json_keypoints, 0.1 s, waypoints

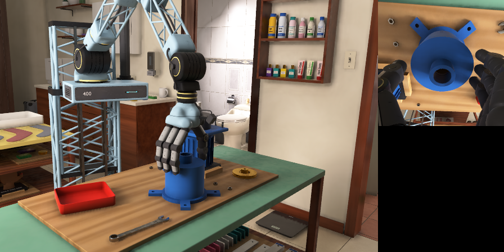R 820 67 926, 0 0 -100, 29 -96 0, 132, tips 0 -79 176, 30 72 179, 0 77 178, -30 73 178. Base. Camera 1687 -441 1240, -84 50 -21, 51 86 2
{"arm": {"points": [819.3, 67.3, 1045.8, 797.3, 140.2, 925.8, 841.8, -5.2, 925.7], "thumb": [0.0, -78.6, 175.7], "index": [30.3, 71.7, 178.5], "middle": [0.0, 76.8, 178.0], "ring": [-30.3, 72.8, 178.3]}, "base": [0.0, 0.0, 0.000]}

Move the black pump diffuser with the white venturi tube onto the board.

{"arm": {"points": [762.1, 132.4, 1152.5, 738.8, 209.1, 1032.8, 785.5, 56.5, 1032.3], "thumb": [0.0, -83.3, 175.7], "index": [30.3, 79.8, 178.4], "middle": [0.0, 80.7, 177.9], "ring": [-30.3, 80.1, 178.2]}, "base": [0.1, 0.0, 0.000]}
